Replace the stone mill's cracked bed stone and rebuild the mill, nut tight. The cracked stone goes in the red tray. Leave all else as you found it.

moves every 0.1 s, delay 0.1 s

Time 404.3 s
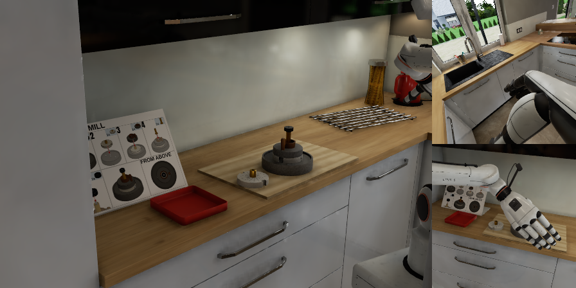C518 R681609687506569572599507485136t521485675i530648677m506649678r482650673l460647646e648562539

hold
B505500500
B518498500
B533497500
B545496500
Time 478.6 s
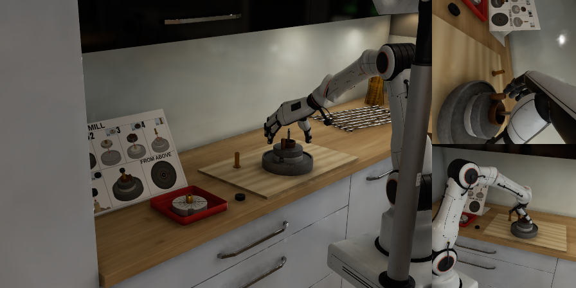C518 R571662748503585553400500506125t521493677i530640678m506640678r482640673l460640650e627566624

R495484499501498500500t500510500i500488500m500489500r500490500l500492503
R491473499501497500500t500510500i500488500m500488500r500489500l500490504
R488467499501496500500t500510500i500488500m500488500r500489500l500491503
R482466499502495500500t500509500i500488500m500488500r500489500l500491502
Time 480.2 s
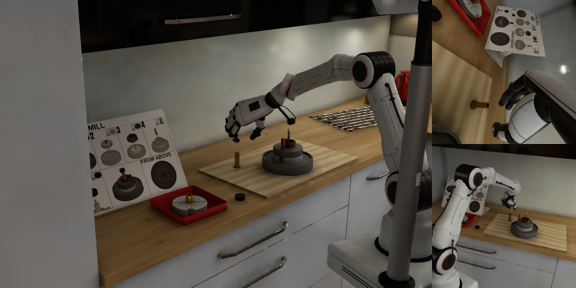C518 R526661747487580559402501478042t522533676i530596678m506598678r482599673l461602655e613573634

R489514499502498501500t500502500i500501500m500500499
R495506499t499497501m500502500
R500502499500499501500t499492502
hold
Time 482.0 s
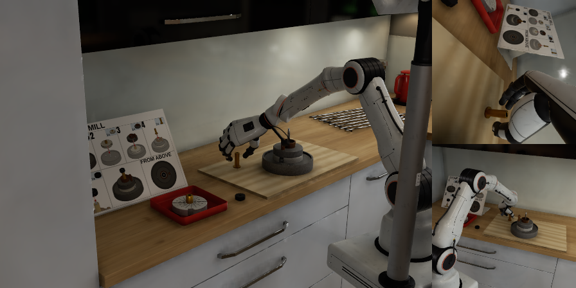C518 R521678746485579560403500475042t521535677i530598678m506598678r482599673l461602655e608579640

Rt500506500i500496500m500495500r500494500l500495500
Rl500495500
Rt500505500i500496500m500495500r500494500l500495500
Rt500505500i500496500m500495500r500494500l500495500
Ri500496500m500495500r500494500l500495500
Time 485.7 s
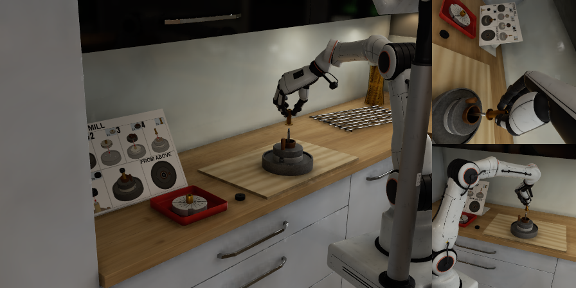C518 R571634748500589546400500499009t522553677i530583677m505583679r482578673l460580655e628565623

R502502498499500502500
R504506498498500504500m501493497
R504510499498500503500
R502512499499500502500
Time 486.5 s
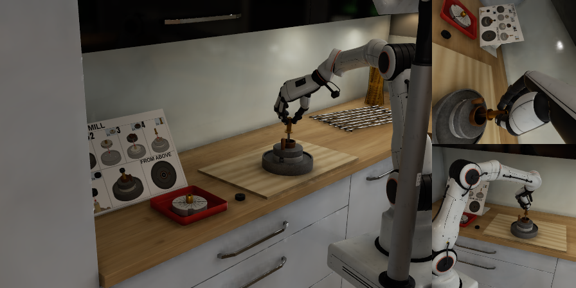C518 R571642747495590543400495499009t522553677i530583677m506583679r482578673l460580655e629566625

R501529499
R501515498
R501507498
R501505498
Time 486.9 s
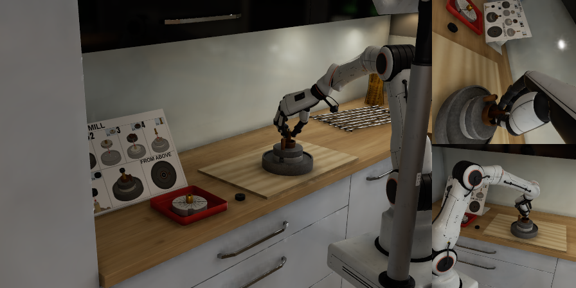C518 R571656747496590543400495499009t522553677i530582677m506583679r482578673l460580655e628567628

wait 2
Rt500510497m501491496
hold
R501502499t500508497i500497499m500494497
Rt500503499i500499500m500498499
Rt500499500i500501500m500501500l500501500
Rt500499500i500502500m500501500r500502500l500502500
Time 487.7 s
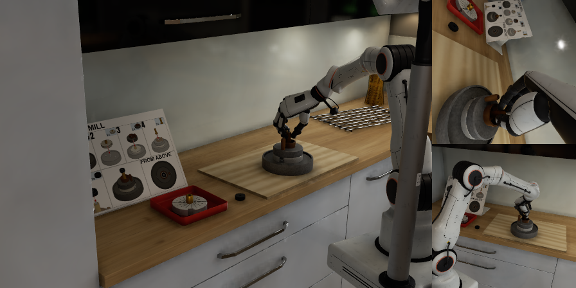C518 R571657747495590544400495499009t521553676i530582677m505583678r482578673l460580655e628567628

Rt500498500i500502500m500502500r500503500l500503500
R501499499t500498500i500503500m500502500r500504500l500503500
R501496499t500493500i500506500m500505500r500507500l500507500
R501489499t500488500i500511500m501511499r500514500l501511500
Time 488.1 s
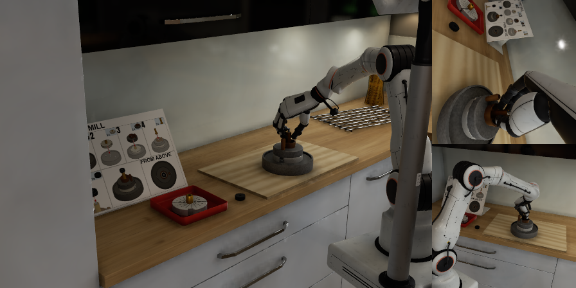C518 R571658747496590543400495499014t521550677i530585678m505587679r482581673l460583655e628568628

R500480498t501484500i500516501m500513499r500516499l501514500
R496469494499500500500i500511500r500512500l501513500
R491464487498499500500i500505500m500504500r500507500l500510500
R482474474496499499500t500498500
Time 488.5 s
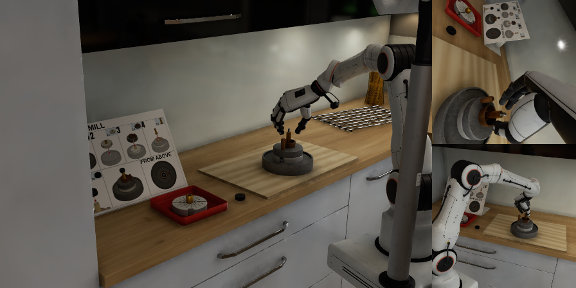C518 R571650746495590543400495499044t521535677i530600678m505600678r482598672l461598655e628566625

R474490462494498499500i500499500r500502500
R470499457493498499500
R470499456493498499500
R470498456493498499500
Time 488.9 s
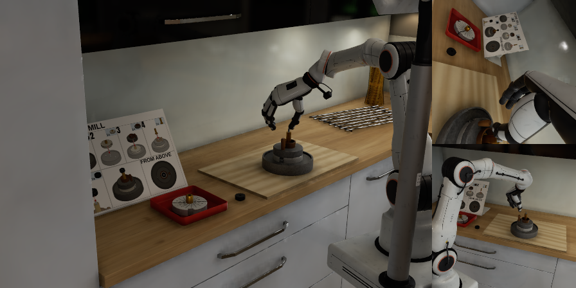C518 R562643734495593537400496497046t521533677i530600678m506600678r482601673l461603655e627564618

R470500457493497499500
R471505459492497499500
R473511460492498499500
R475521464493498499500
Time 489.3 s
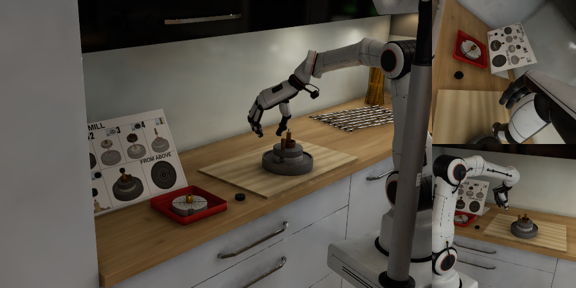C518 R547645712497596526400499494046t521533677i530600678m506600678r482601673l461604655e626562612

R478530467493497500500
R479536469493497500500
R480537470493498500500
R480537470493498499500
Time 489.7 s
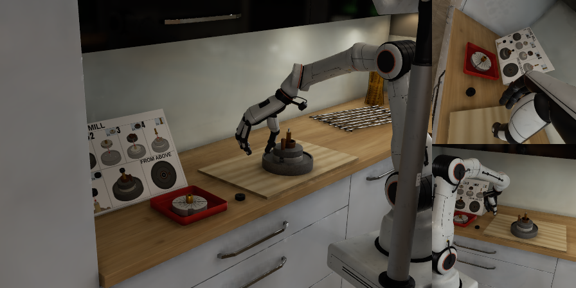C518 R536657697498599516400500491046t521533677i530600678m506600678r482601673l461604655e623563612

R479536470493498499500
R480536470493498500500
R482534472494498500500
R486526478495498500500
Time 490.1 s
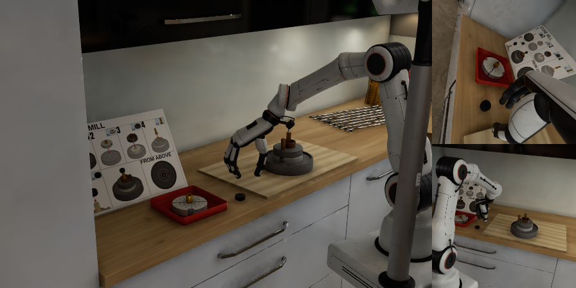C518 R527672685500600507401501488046t521533677i530600678m506600678r482601673l461604655e616565616

R491516486497499501500
R496506494
R500501498499500501500
hold
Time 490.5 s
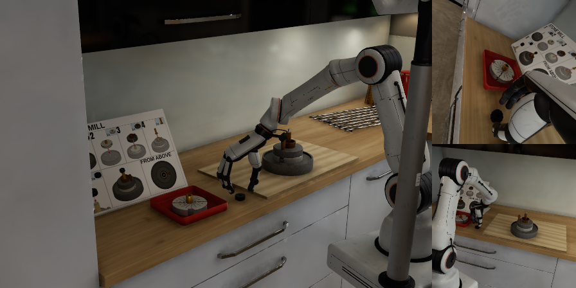C518 R521682676501600501401501486046t521533677i530600678m506600678r482601673l461604655e612567618

hold
hold
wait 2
R502499500
hold
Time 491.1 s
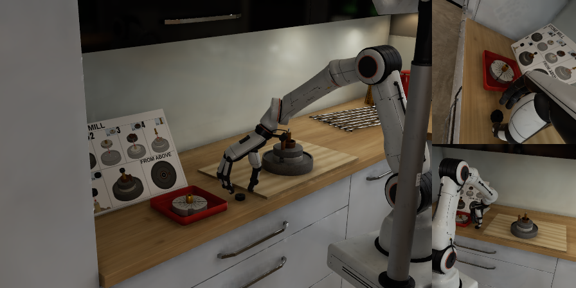C518 R521682676500600500401500486046t521533677i530600678m506600678r482601673l461604655e612567619

hold
hold
R501503499
R502507498
R502512498
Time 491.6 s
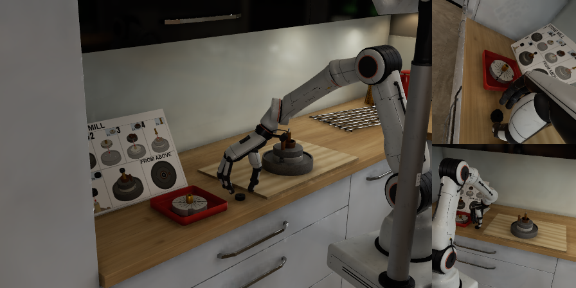C518 R521683676500600500401500486046t521533677i530600678m506600678r482601673l461604655e612567619

R501514499
R501512500
R502506500
R502501499
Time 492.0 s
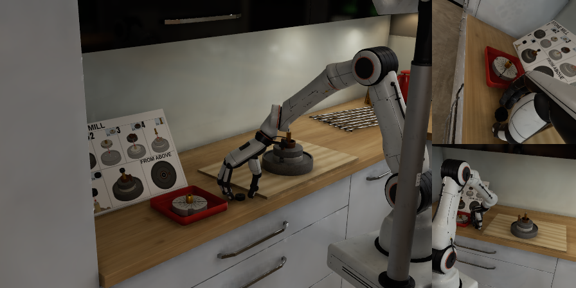C518 R521689676500600500401500486046t521533677i530600678m506600678r482601673l461604655e610568621

hold
hold
R501499500
Rt500503500i500499500m500497500r500497500l500498500
Rt500509500i500493500m500492500r500491500l500492500
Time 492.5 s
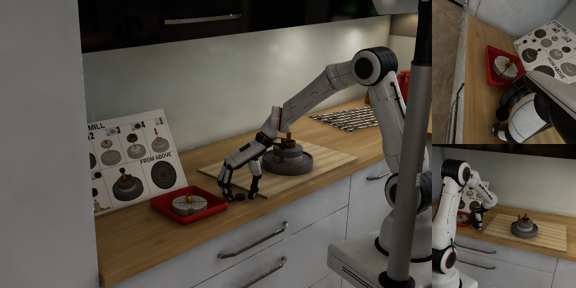C518 R522689676500600500401500486046t521533677i530600678m506600678r482601673l461604655e610568621

Rt500512500i500489500m500488500r500488500l500488500
Rt500511500i500489500m500489500r500489500l500489500
Rt500504500i500496500m500495500r500494500l500495500
Rt500502499i499500500m500499499r500497500l500497500
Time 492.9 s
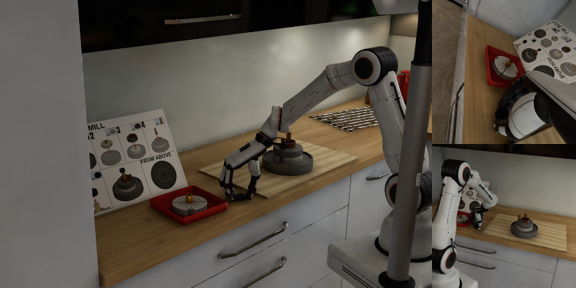C518 R521689676500600500401500486028t521541677i530591678m506590679r482588673l461591655e610568621

Rt500508497i499499499m500499498
Rt501512496i500496498m500497498
R501498499t501512496i500494498
R501491499t501511497m500494498l500499500
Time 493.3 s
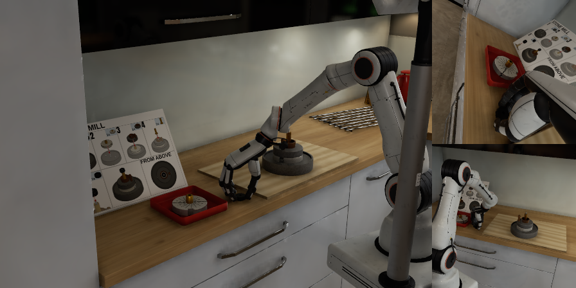C518 R522689676500600500401500486027t522543676i530592678m505592678r482586673l461590655e610568621

R502482501t500510498
R508471510500502500500
R514465519500504500500
R518463526500506500500
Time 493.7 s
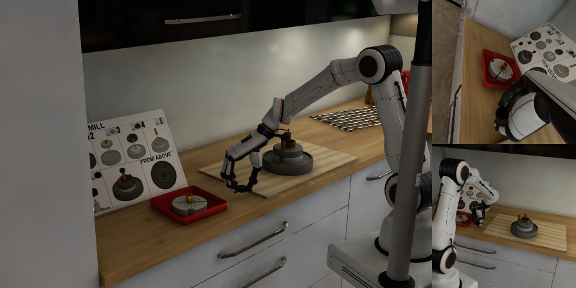C518 R523680679500600500401500488027t522543676i530591678m505591678r482586673l461589655e613567619

R521464530500507500500
R522465531500507500500
R522465531500507499500
R522465531500506499500
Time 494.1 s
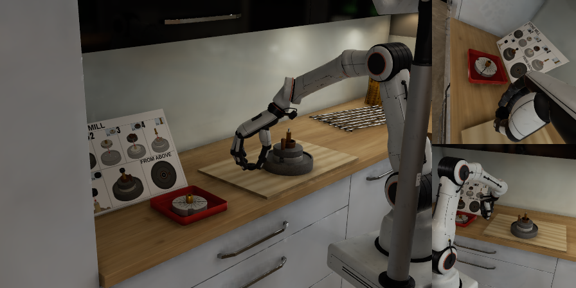C518 R531666690499600500400499497027t522543676i530591678m505591678r482586673l461589655e619565617

R522465531500507500500
R523468533500507500500
R525472535500507499500
R526476538500507499500
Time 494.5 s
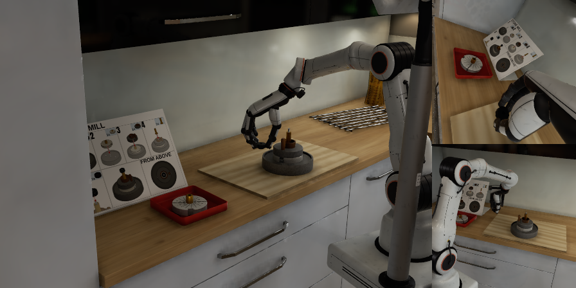C518 R542650706499600500400499508027t522543676i530591678m505591678r482586673l461589655e622565618

R527480539500507499500
R528486539500507499500
R529491541501507500500
R529495542501507500500
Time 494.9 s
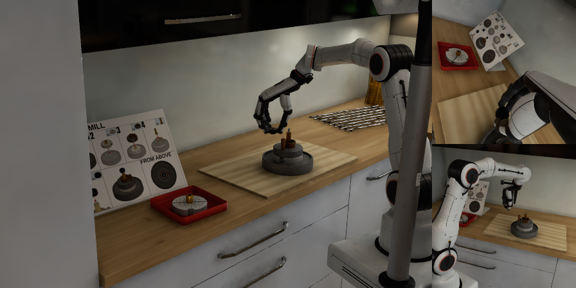C518 R552643721500600499402500518027t522543676i530591678m505591678r482586673l461589655e623567625

R529498541501507499500
R528500540501507499500
R526501537501507500500
R519502526501505500500
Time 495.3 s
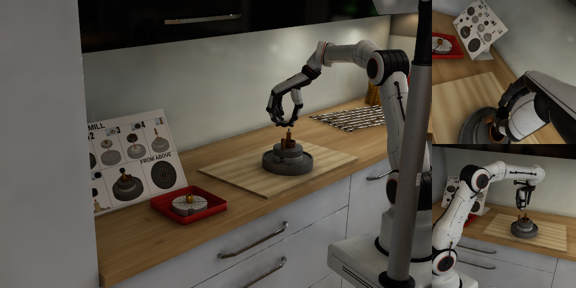C518 R565642740500600499404500528027t522543676i530591678m505591678r482586673l461589655e624572636

R512503515501503500500
R505502506
hold
hold
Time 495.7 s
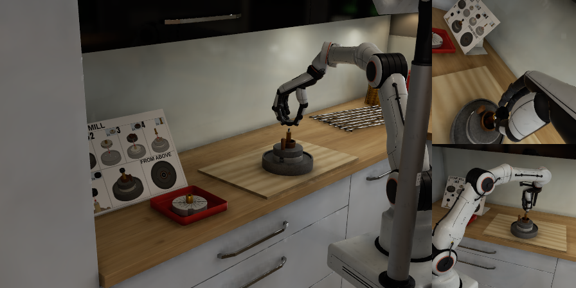C518 R571644748500600499406500533027t522543676i530591678m505591678r482586673l461589655e626576641

hold
hold
hold
R500499498t499511497m501495498
hold
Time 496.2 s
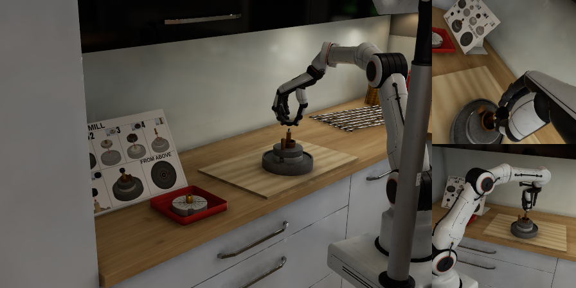C518 R571644748500600500406500533027t522543676i530591678m505591678r482586673l461589655e626575641

R500499499
hold
hold
R500503499
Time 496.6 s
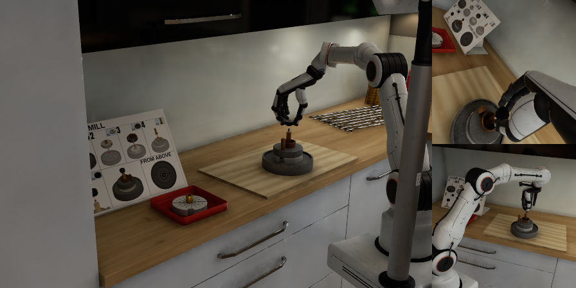C518 R571644748500600500406500533027t521543676i530591678m506591678r482586673l461589655e625575641

R500507499
R501509499
R501509499
R501508499
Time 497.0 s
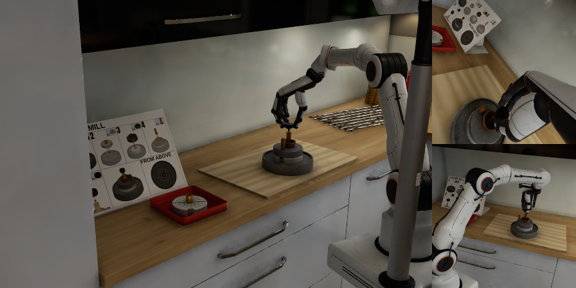C518 R571647748500600500406500533027t521543676i530591678m506591678r482586673l461589655e625575641

R500506499500503500500
R500502499500515500500
R499501498500527500500
R499501498501531500500
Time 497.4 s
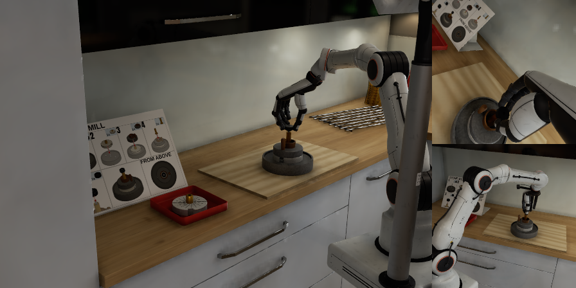C518 R570649748500600499412500547027t520543676i530591677m506591678r482586673l461589655e625574639

R499501498501529499500t503511498
R500501499501527499500
R500502499500526499500
R499502498500525499500
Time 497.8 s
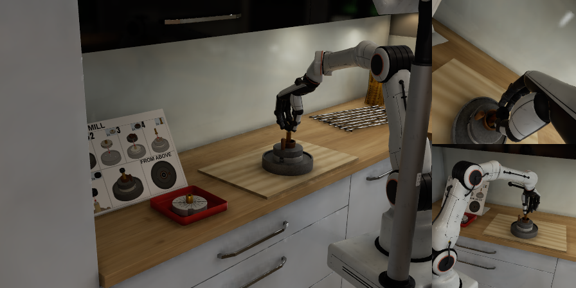C518 R570649748499600499440500580027t521543676i530591677m506592678r482586673l461589655e625568628

R499502498501525499500
R499502498501525499500
R499502498500526499500
R499502498500526499500
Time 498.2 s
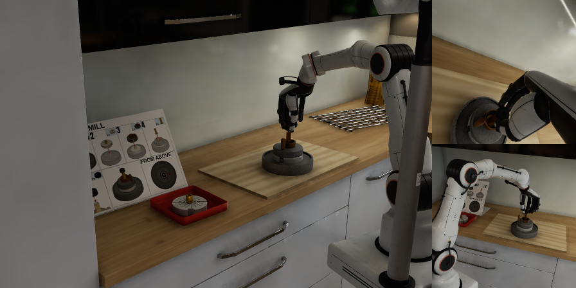C518 R570649749499600500475500597027t520543676i530591677m506592678r482586673l461589655e623566624

R499502499500524499500
R499502499500514498500
hold
hold
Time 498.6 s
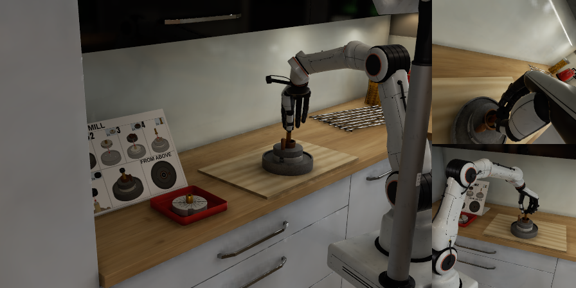C518 R569649749500600500503500600027t520543676i530591677m506592678r482586673l461589655e620567624

R500501498500500500500
Rt501505499i500497499m500497499
Rt500499500i500501500m500499500
Rm500501500r500501500l500501500
Rt500498500i500502500m500502500r500502500l500502500
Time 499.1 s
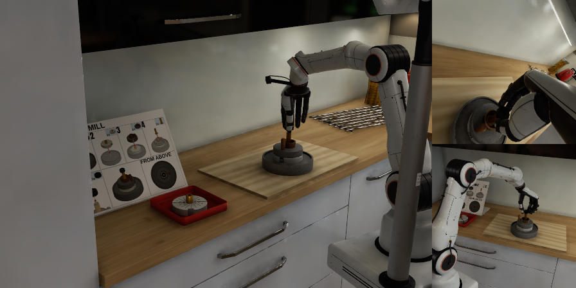C518 R569649749500600500503500600029t520542677i530592678m505593678r482586673l461589655e620567624

Rt500498500i500502500m500502500r500503500l500503500
Rt500497500i500503500m500503500r500504500l500504500
Rt501492500i500508500m500507499r500512500l500512500
R501499499i500506500m501508499r500512500l500512500
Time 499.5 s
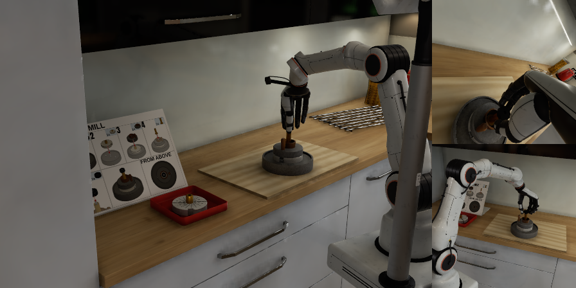C518 R569649749500600500503500600035t520540677i530595678m505596678r482590673l461593655e619567624

Ri500503500m500504500
Rm500500501r500503500
R496499507
R488498519500499500500
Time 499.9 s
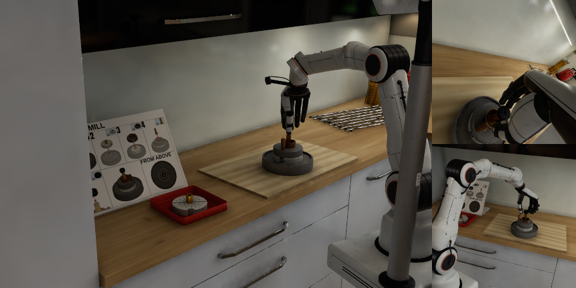C518 R569649749500600500503500600046t521533676i530600678m505601678r482601673l461603655e619567624

R488499526500497500500
R494499527500497500500m500499500
R506498526501498500500
R518499523501498500500t498506499
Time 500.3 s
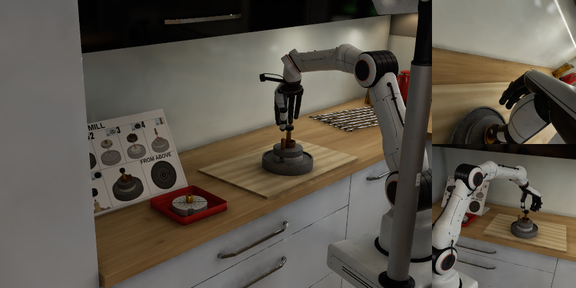C518 R564649758500600499500501600050t523528677i530600678m505601678r482601673l461603655e615573633

R526499510501497501500t495505499
R529500494501497501500t492501500
R522500480501497500500t492496501
R510501472t494492501
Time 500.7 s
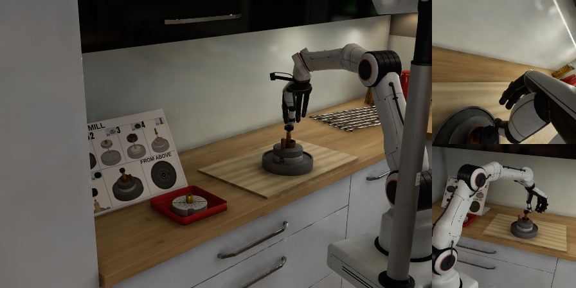C518 R574649762500600500496500600037t521541675i530600678m505600678r482601673l461603655e618573635

R496501473500498500500t498490502
R483500478500497500500t501491501
R476499489t504494501
R474500501500498500500t507498501
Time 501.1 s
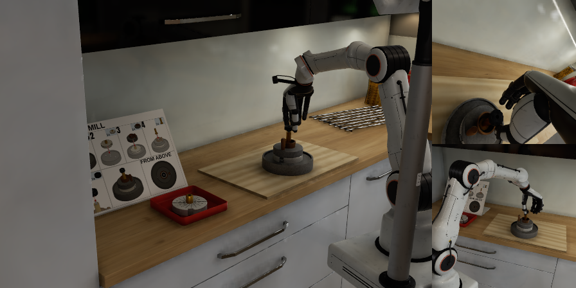C518 R571649753500600500492500600049t514530677i530600678m505600678r482601673l461603655e621568627

R479499512500497500500t508502500
R489499521t507507500
R502499525500498501500t504509499
R515499524500497501500t500510499
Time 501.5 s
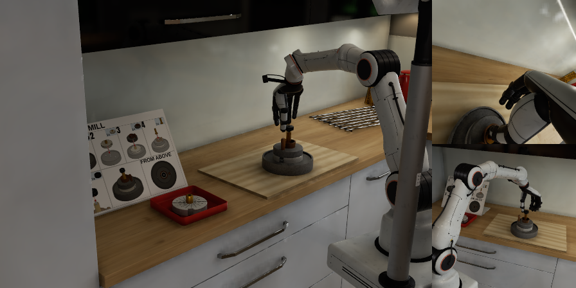C518 R564649759501600500489500599053t525526678i530600678m505600678r482601673l461603655e616572632

R524499513t497509499
R529499496501498500500t492504499
R523500482501497500500t492499500
R513501473501497501500t492492501
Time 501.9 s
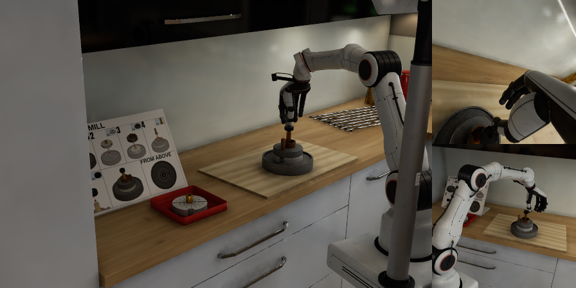C518 R573649763500600500486500599035t524544675i530600678m505600678r482601673l461604655e619573635

R499502472500497500500t496488502
R486501475t500486502
R477500486499498500500t504490502
R473500498499498500500t508495501
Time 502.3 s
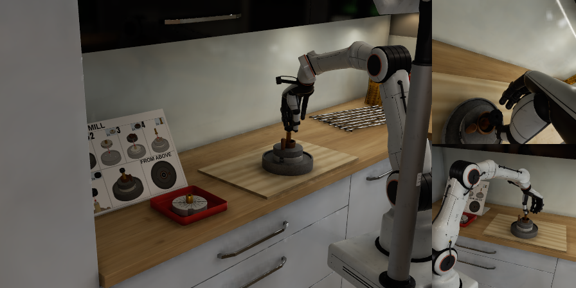C518 R571649753500600500482500598048t514530676i530600678m505600678r482601673l461603655e622568627

R478500511500498500500t508501500
R486500520500497500500t507505500
R499499525t503507499
R512498525501498501500t500509499
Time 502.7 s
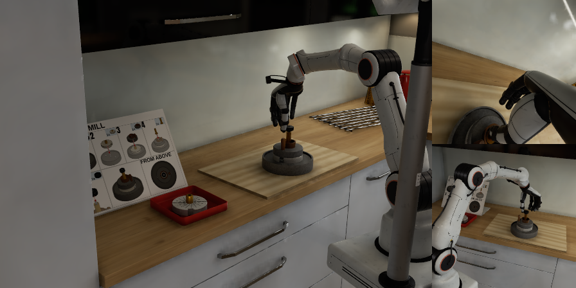C518 R563650758501600499478501598054t525525677i530600678m505600678r482601673l461604655e617572632

R522498514501497501500t496509499
R530499499t493505499
R525500485501497500500t491499500
R517501475501497500500t492492501
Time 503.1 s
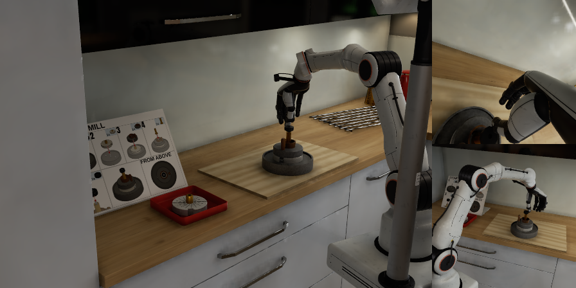C518 R570649763500600500476501597036t527542675i530600678m505600678r482601673l461604655e619573636

R502502472500497500500t496488502
R489501474t499487503
R478500483499498500500t504490502
R473500495499498500500t507496501
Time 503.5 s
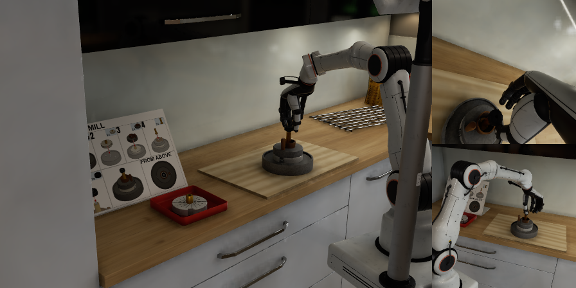C518 R571649753500600500472500596048t514530676i530600678m505600678r482601673l461604655e622568628

R477500508500498500500t508501501
R484500518500498500500t507506500
R497499524500497501500t504509500
R509499526t500511499
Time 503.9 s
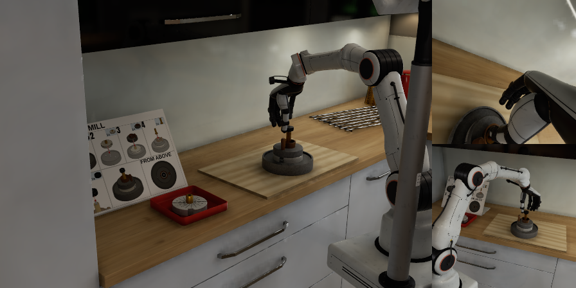C518 R562650756501600500469501595055t523523678i530600678m505600678r482601673l461604655e618571632

R521498517501498501500t496509499
R528499502501497500500t492505499
R527500487501497500500t492499499
R518501476500497500500t493493500
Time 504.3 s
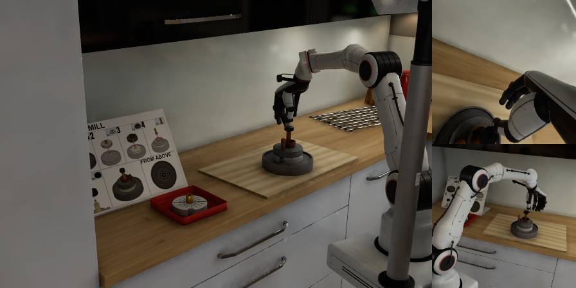C518 R570649763500600500465500594035t524543675i530600678m505600678r482601673l461604655e619574637

R505501473500498500500t497488501
R491501474500498500500t500488502
R487500480t504490502
Rt507496501
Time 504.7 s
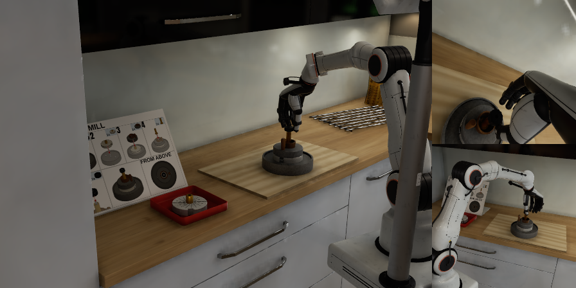C518 R572650754500600500462500593046t514533676i530600678m505600678r482601673l461604655e623569629

R498499497t507500501
Rt504501500
Rt503502500
R493499499500499500500t502503500
